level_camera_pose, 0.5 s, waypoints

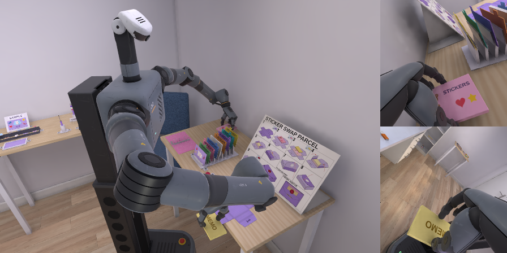R 33 635 491, -10 98 18, -96 -5 -26, 24, tips 16 18 124, 26 71 124, 6 44 66, -13 42 58. L 212 794 1334, -16 98 -12, -66 -2 75, 49, tips 16 -2 123, 27 -90 125, 6 -44 67, -13 -40 59. Base. Camera 852, -2 50 86, 100 5 0
R508659373490598518404495474024t500500500i500500500m500500500r500500500 L553698584484598488434498575049t500500500i500500500m500500500r500500500 B500500500

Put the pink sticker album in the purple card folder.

R508659373490598518404495474009t500503500i500497500m500500499 L553669576487598487432500573034t502485500i499514500m500499496r500499498
